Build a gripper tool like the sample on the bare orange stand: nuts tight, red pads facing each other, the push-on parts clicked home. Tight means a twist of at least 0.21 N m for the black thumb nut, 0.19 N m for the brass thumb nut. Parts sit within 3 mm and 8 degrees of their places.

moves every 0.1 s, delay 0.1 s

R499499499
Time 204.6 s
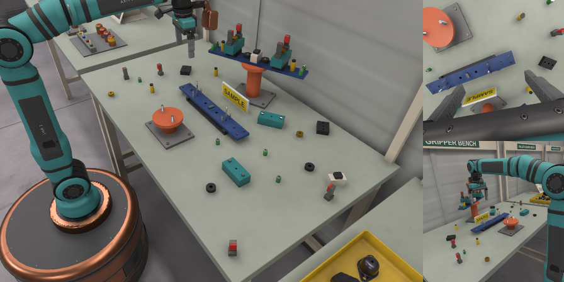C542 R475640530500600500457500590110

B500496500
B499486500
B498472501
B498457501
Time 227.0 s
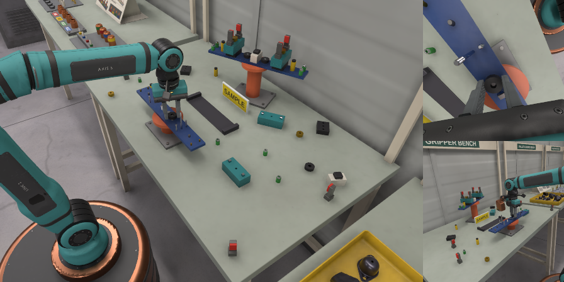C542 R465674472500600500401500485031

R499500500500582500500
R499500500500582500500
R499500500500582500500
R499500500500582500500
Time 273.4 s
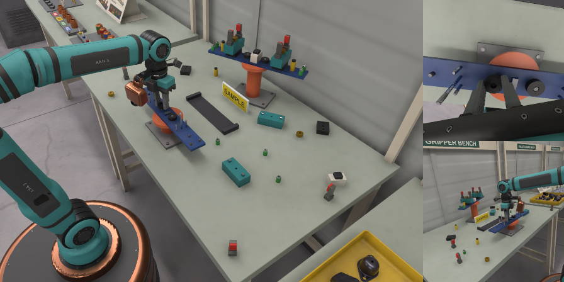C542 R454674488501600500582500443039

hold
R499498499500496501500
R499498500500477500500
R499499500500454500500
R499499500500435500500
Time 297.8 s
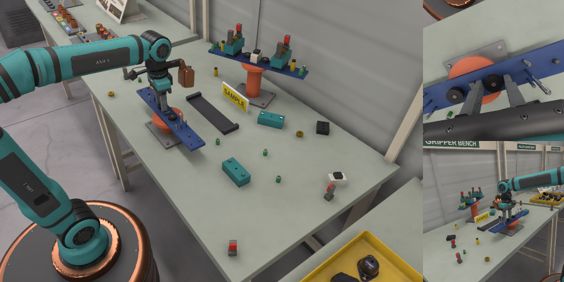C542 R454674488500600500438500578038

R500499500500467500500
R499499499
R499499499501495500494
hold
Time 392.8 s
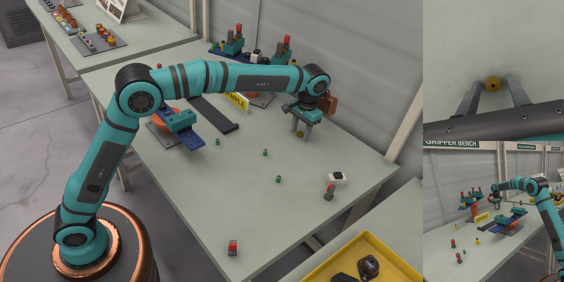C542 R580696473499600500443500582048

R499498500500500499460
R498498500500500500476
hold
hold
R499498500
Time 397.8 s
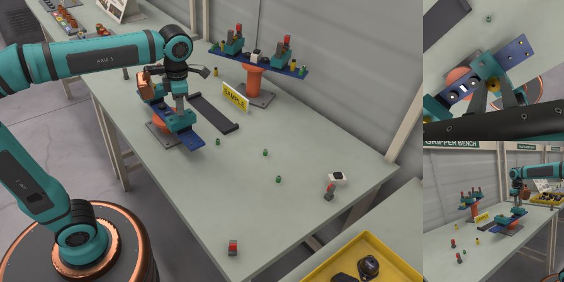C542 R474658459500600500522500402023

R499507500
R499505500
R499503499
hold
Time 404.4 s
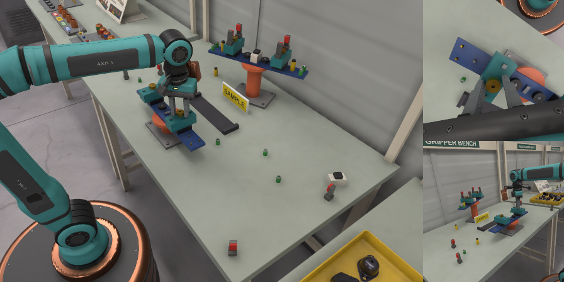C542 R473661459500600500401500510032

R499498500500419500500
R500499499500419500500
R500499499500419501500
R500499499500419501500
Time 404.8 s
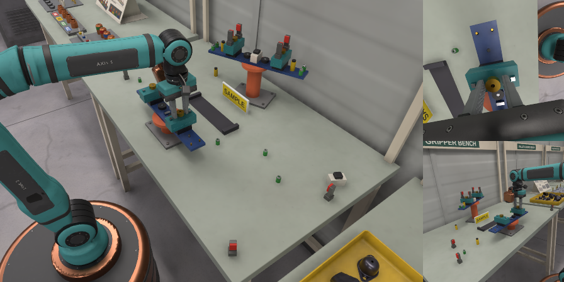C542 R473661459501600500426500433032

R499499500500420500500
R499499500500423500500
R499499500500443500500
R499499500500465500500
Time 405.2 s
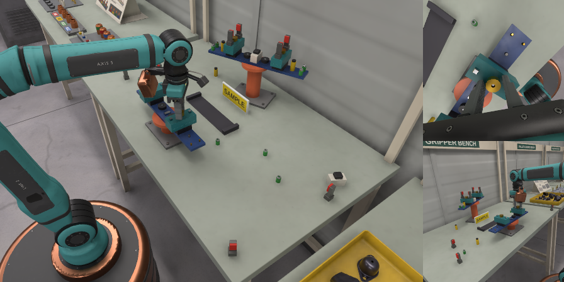C542 R474661459500600500498500400032

hold
R499499499500495500468
hold
hold
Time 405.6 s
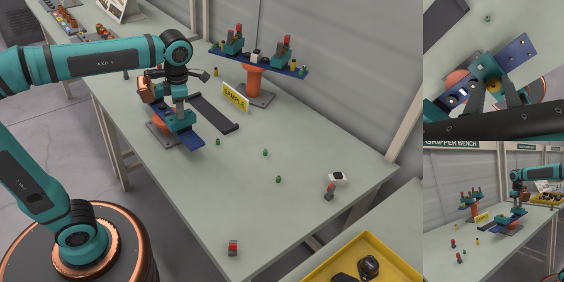C542 R474661459500600500519500402025

hold
R499499499500504500500
R499499499500523500500
R499499499500546500500
R499499499499565500500
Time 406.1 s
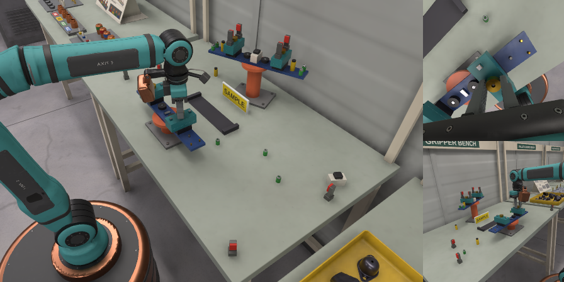C542 R474661459500600500510500400025

R499499499500575500500
R499499499500579500500
R499499499500581500500
R499499499500581500500
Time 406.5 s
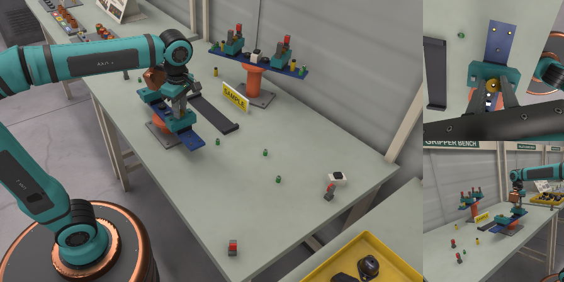C542 R474661460500600500432500427025

R499499499500581500500
R499499499500581500500
R499499499500581500500
R499499499500582500500
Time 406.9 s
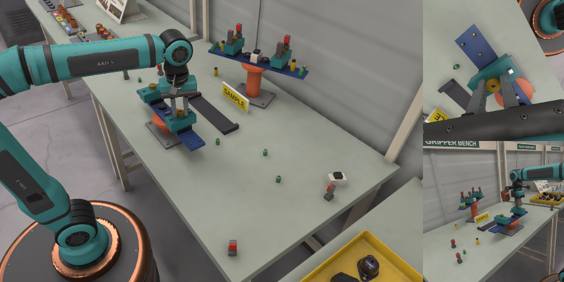C542 R474661460500600500400500491025

R499499499500582500500
R499499499500582500500
R498499499500581500500
R498499499500581500500
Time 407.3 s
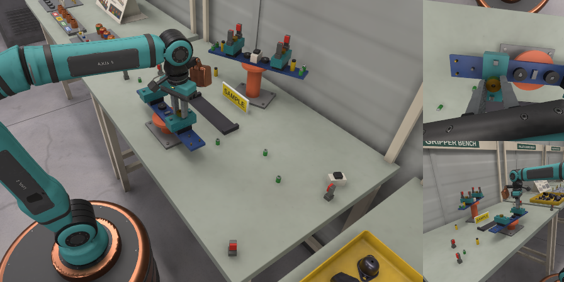C542 R474661460500600500427500568025

R498498499500581500500
R498498499500581500500
R498498499500582500500
R498498499500582500500
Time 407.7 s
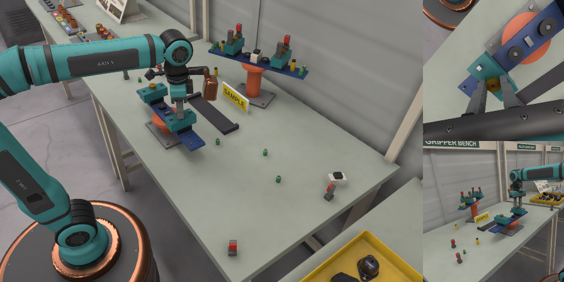C542 R474661459500600500511500599025

R498498499500582500500
R498498499500581500500
R498498499500581500500
R498498500500581500500
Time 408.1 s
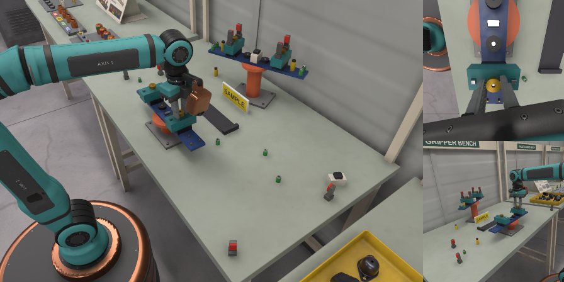C542 R474661459500600500575500567025

R498498500500581500500
R499498500500581500500
R499498500500581500500
R499498500500582500500
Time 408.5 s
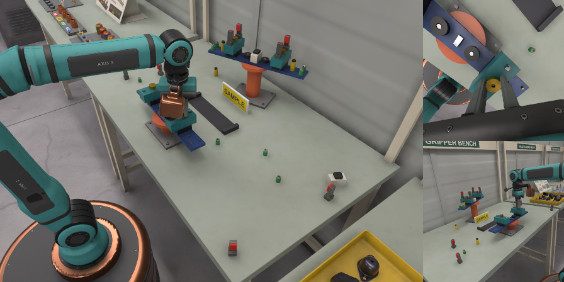C542 R474661459500600500599500490025

R499498500500578500500
R499498500500558500500
R499498500500535500500
hold
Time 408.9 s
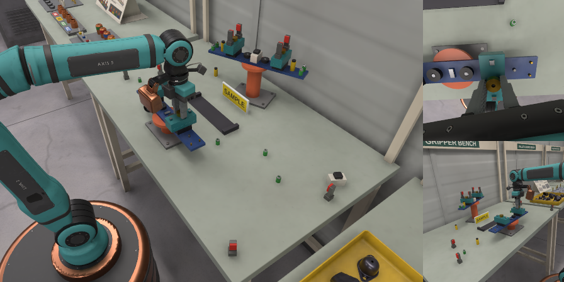C542 R474661459500600500566500425025

hold
hold
hold
R499498499500500500510
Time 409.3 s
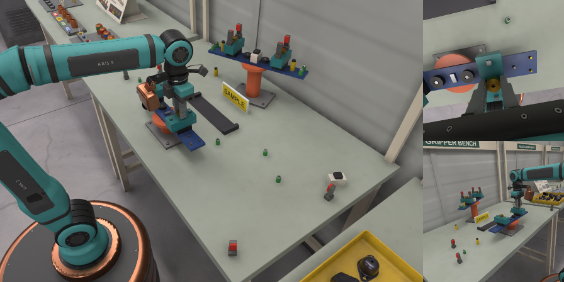C542 R474661459500600500560500420025

R499498499500500500507
R499499499500496500500
R499499500500477500500
R499499500500454500500
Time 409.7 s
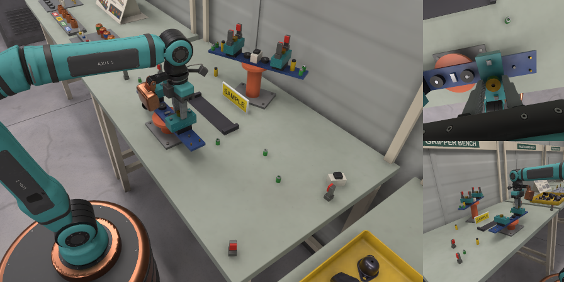C542 R474661459500600500563500422032

R499499500500435500500
R499499500500425500500
R499499499500421500500
R499499499500420500500
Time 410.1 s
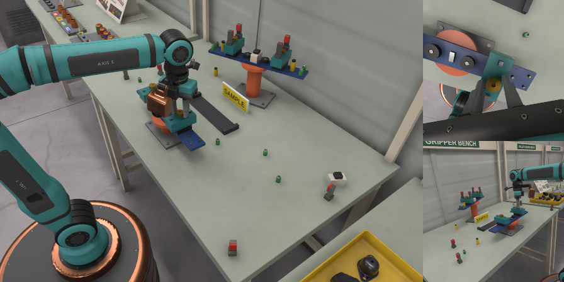C542 R474661459500600500596500471032

R499499499500419500500
R499499500501419500500
R499499500501419500500
R499499500501419499500
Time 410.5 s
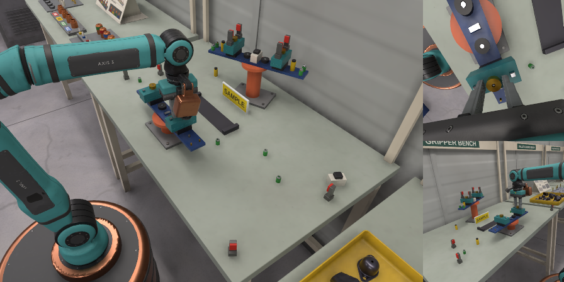C542 R474661459499600500580501560032

R499499499500419499500
R499499499500419499500
R499499499500419500500
R499499500500420500500
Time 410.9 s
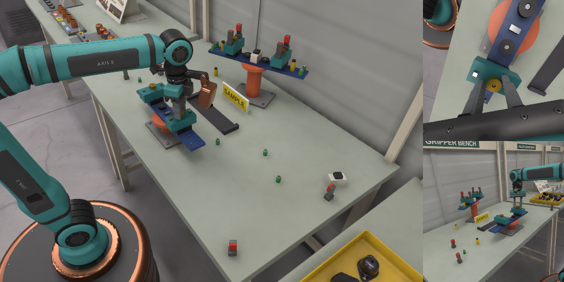C542 R474661459500600500519500598032

R499499500501420500500
R499499500501420500500
R499499499501419500500
R499499499500419500500
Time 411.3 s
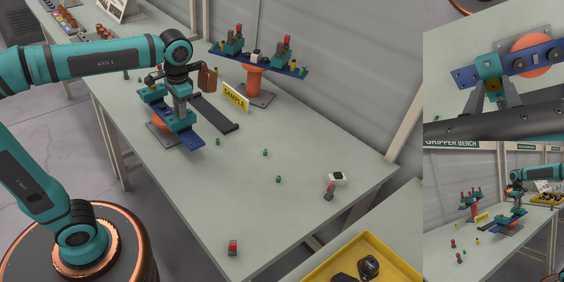C542 R474661459500600500433500574032

R499499499500419500500
R499499500500419500500
R499499500500419500500
R499499500500419500500
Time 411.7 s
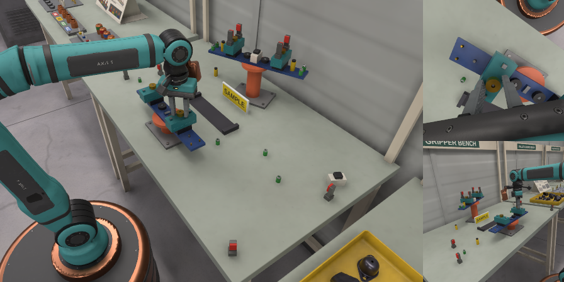C542 R473661459500600500401500510032

R499499499500419500500
R500499499500419500500
R500499499500419501500
R500499500500419501500
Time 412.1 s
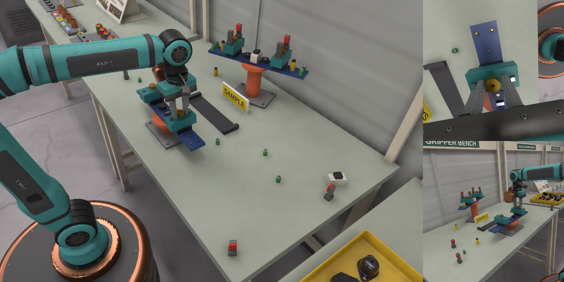C542 R473661459500600500433500426032

R499499500500420500500
R499499500500423500500
R499499499500443500500
R499499500500465500500
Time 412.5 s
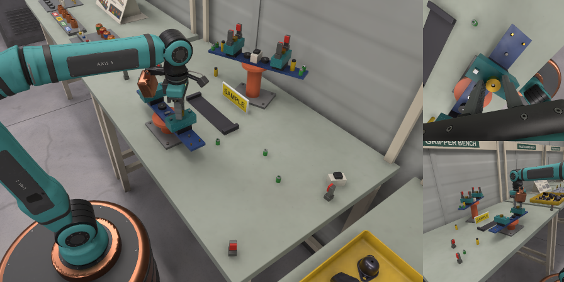C542 R473661459500600500498500400032

hold
R499499500500495500468
hold
hold
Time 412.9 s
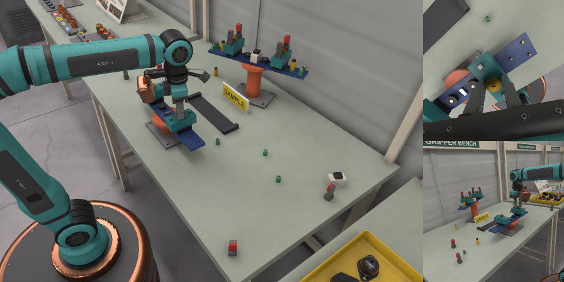C542 R474661459500600500519500402025

hold
R499499499500504500500
R499499499500523500500
R499499499500546500500
R499499499500565500500
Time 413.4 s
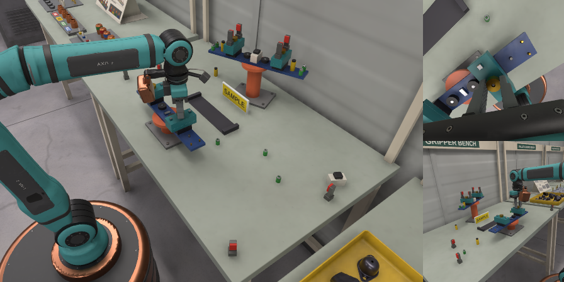C542 R474661459500600500510500400023

R499499499500575500500
R499499499500579500500
R499499499500580500500
R499499499500581500500
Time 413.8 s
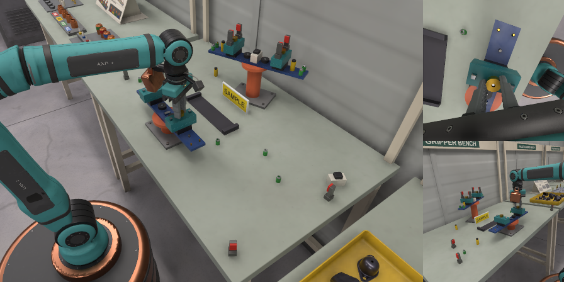C542 R474661460500600500448500415023

R499499499500581500500
R499499499500581500500
R499499499500581500500
R499499499500581500500
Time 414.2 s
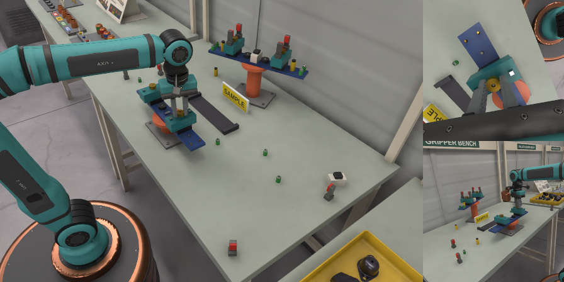C542 R474661460500600500402500481023

R499499499500581500500
R499499499500581500500
R498499499500582500500
R498499499500582500500
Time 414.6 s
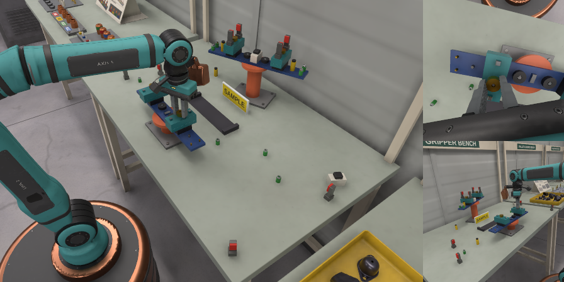C542 R474661460500600500420500560023

R498499499500582500500
R498499499500581500500
R498498499500581500500
R498498499500581500500
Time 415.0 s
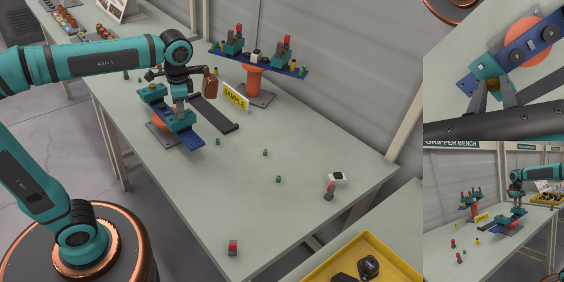C542 R474661459500600500501500600023

R498498499500581500500
R498498499500581500500
R498498499500581500500
R498498500500581500500
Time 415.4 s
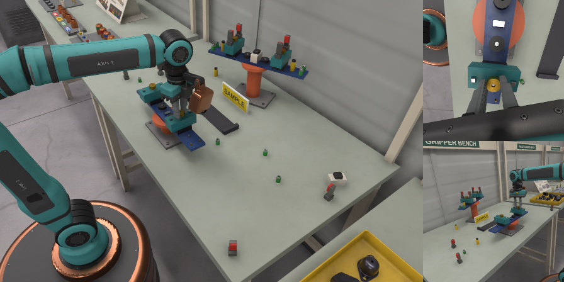C542 R474661459500600500575500567023

R498498500500581500500
R499498500500581500500
R499498500500581500500
R499498500500581500500
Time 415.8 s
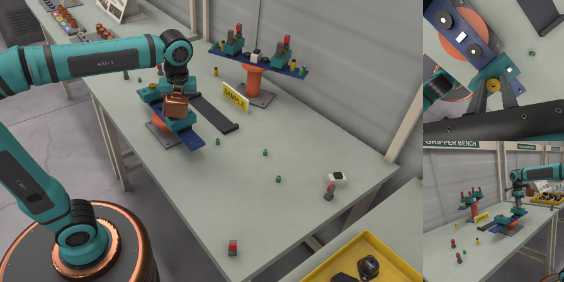C542 R474661459500600500599500490023

R499498500500577500500
R499498500500558500500
R499498500500535500500
hold
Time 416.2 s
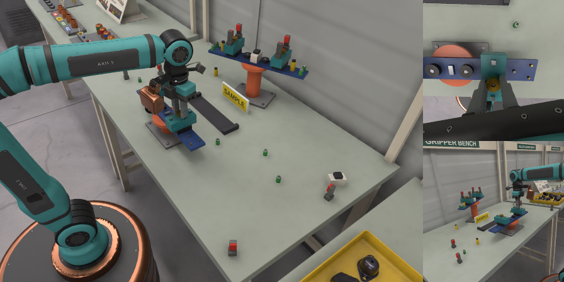C542 R474661459500600500570500429023

hold
hold
hold
R499498499500501500510
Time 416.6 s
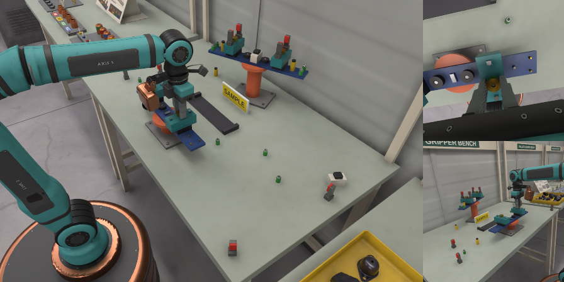C542 R474661459500600500560500420023

R499498499500500500509
hold
hold
R499499500500496500500
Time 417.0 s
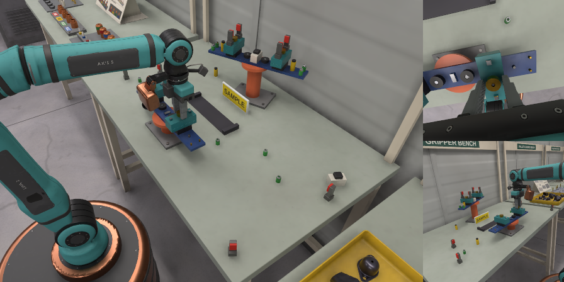C542 R474661459500600500560500420032

R499499500501477500500
R499499500501455500500
R499499500501435500500
R499499500500425500500
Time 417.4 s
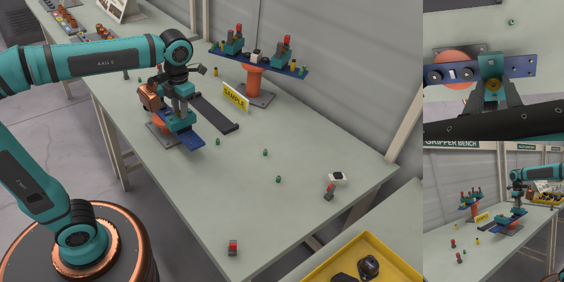C542 R474661459500600500578500437032

R499499500500421499500
R499499499500420499500
R499499499500419499500
R499499499500419500500
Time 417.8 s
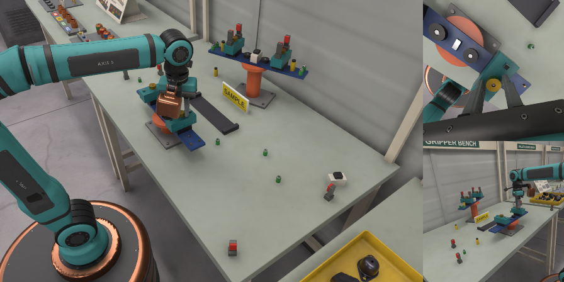C542 R474661459500600500600500502032

R499499500500419500500
R499499500500419500500
R499499500500419500500
R499499499500419499500
